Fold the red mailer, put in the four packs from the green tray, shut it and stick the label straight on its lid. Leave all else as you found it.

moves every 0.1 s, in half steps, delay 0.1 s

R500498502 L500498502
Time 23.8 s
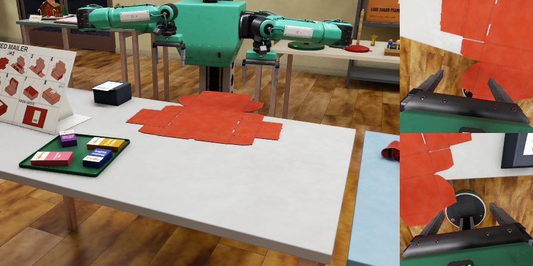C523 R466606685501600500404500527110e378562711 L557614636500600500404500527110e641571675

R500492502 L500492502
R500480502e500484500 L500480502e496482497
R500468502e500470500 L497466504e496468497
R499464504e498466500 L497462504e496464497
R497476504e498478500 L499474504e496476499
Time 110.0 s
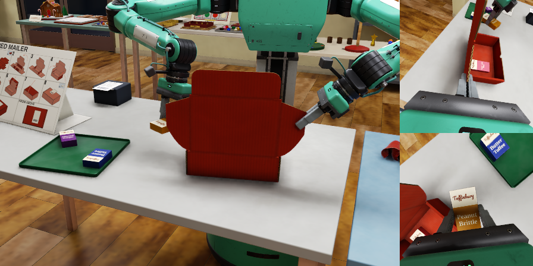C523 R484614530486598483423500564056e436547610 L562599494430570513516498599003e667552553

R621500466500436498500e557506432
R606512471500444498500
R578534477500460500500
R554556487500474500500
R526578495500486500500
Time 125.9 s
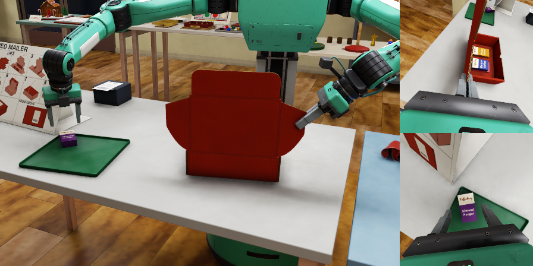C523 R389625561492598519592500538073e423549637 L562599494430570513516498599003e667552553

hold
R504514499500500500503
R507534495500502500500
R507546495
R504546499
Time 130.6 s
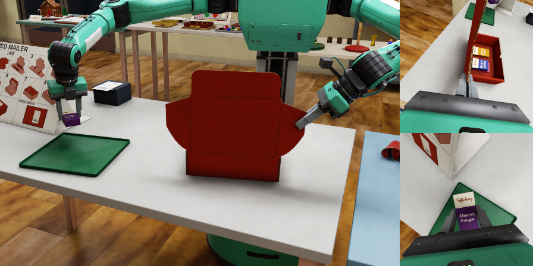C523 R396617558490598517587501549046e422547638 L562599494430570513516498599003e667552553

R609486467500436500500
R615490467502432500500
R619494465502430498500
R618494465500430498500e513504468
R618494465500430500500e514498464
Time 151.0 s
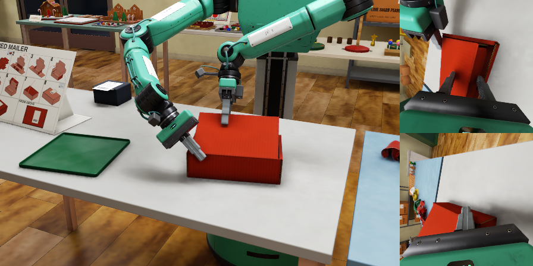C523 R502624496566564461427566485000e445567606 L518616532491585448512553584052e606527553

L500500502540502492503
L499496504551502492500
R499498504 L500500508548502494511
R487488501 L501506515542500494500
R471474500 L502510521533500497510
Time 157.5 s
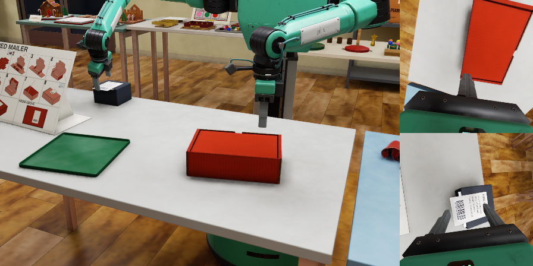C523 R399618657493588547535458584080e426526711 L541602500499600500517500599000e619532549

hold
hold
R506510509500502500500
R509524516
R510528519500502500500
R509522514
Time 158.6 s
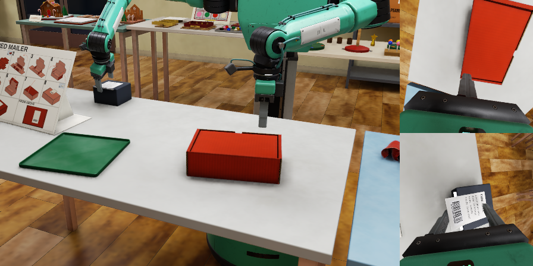C523 R401619660494588546536459584071e427525713 L541602500499600500517500599000e619532549

R501488496500500500473
R498492489
R497494487500500500477
R496496489
R497498493500500500476
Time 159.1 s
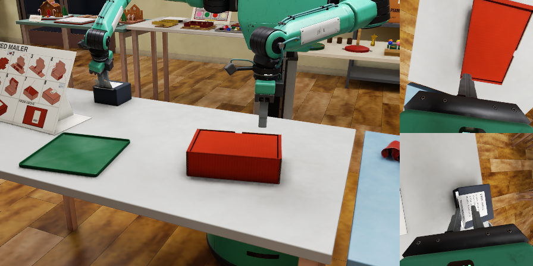C523 R400618658494588547536458583022e426526712 L540602500499600500517500599000e619532549

R499498496
R500498498
hold
R502498500
hold
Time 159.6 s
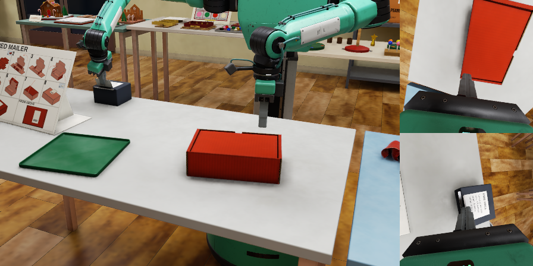C523 R400618657494588547536458583000e426526711 L540602500499600500517500599000e619532549

hold
hold
R504490503
R503482505
R506468511
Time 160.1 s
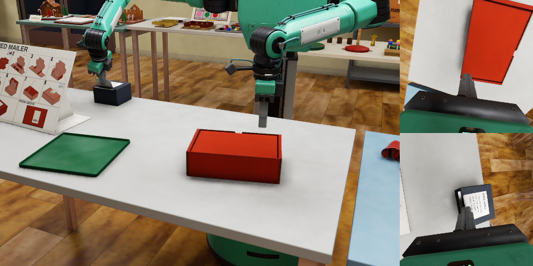C523 R400617657494588547536458583000e426526711 L540602500500600500517500599000e619532549

R507456516
R509446518
R509444514e515500528
R509444514e514498523
R510446510500498500500e514496523
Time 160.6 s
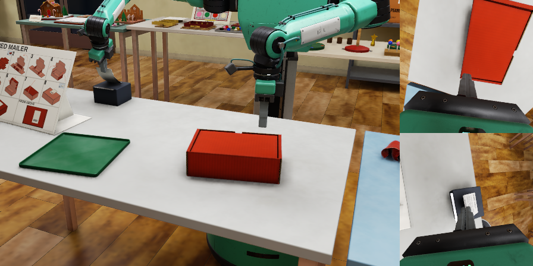C523 R401604660494588546536459584000e430524719 L541602500499600500517500599000e619532549

R519456498500490500500
R529466477500480500500
R542480454502468500500
R552490435502460500500
R556496426502456500500
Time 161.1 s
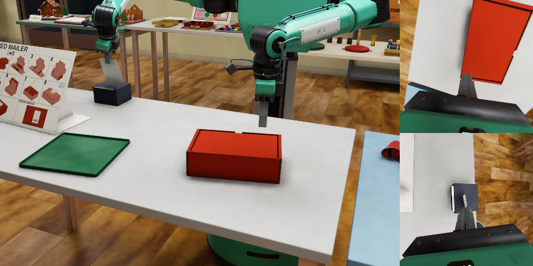C523 R410596652484588544517458589000e429524717 L541602500499600500517500599000e619532549

R556498426500456500500
R547498440500462500500
R535498460500474500500
R518498481500488500500
hold
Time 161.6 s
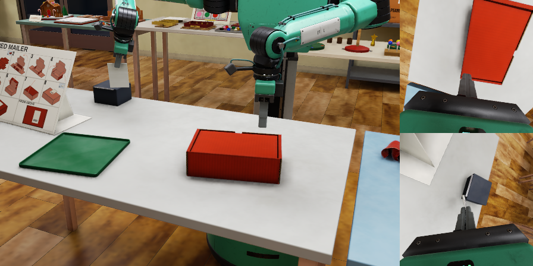C523 R419596639472588539492457590000e424526708 L540602500499600500517500599000e619532549

hold
hold
R512496490500492500500
R524496474500482500500
R541496449502468500500
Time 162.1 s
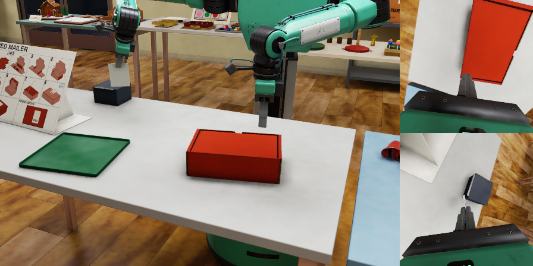C523 R421596637470588538488457590000e424526706 L540602500499600500517500599000e619532549

R555498432502456502500
R566498418504448503500
R569496414504446503500
R571496415504444503500
R573496415502442502500
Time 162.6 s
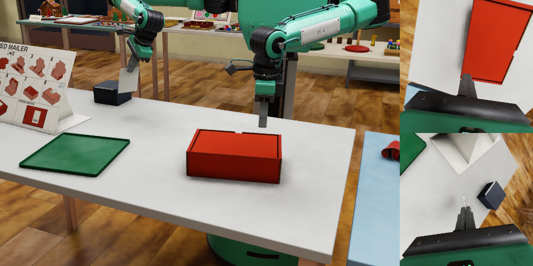C523 R435596617455586524453455576000e418532688 L540602500500600500517500599000e619532549

R573496415502442502500
R573498415503442505500e498526393
R573498415503442505500
R573496415501442506500
R574496417501442506500
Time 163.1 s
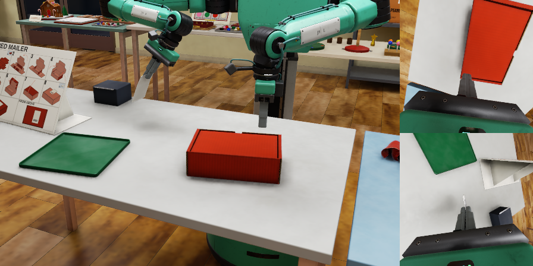C523 R454595594446584499423451540000e417540660 L540602500500600500517500599000e619532549

R576496418501442506500
R578496418501440506500
R578498420498440508500
R578496420498440510500
R578496420496440509500e524500435
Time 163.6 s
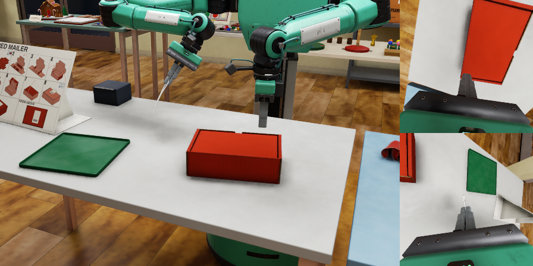C523 R474595572448580470417445496000e422545637 L540602500499600500517500599000e619532549

R580496421496438507500
R579496422494438509500
R579496424492438509500
R581496425490438508500
R581496423490438508500e517496467
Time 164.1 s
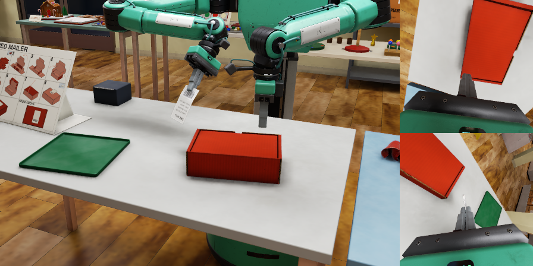C523 R494595551466574442436437456000e428546622 L540602500499600500517500599000e619532549

R583496423490436508500e517492469
R583496423490436508500e516492471
R581496425490438508500e518498471
R574500428491442506500e518498473
R565506434491448504500e517498475
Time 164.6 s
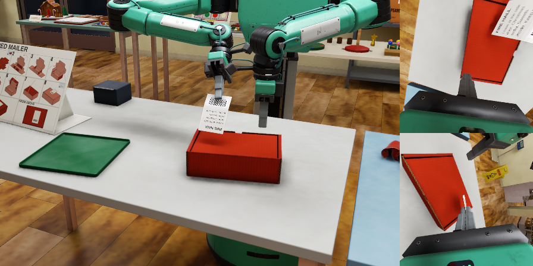C523 R515594530498567426474428435000e434545613 L540602500499600500517500599000e619532549

R538512453493466503500e514502482
R515518475e508508489
R502514490
hold
hold
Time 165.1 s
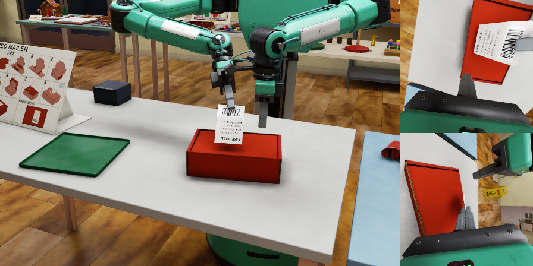C523 R521598521512565425488426434000e437545609 L540602500500600500517500599000e619532549

hold
R502502502
R502506502
R502514502 L502498502
R504520503
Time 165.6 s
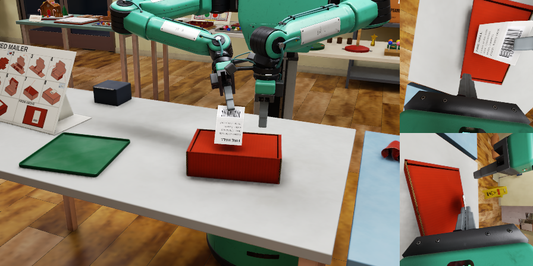C523 R521599521512565425488426434000e437546609 L540602500499600500517500599000e619532549

R504526503
R503526505500500502500
R504524509
R505520513 L502498502
R507520518 L497504505
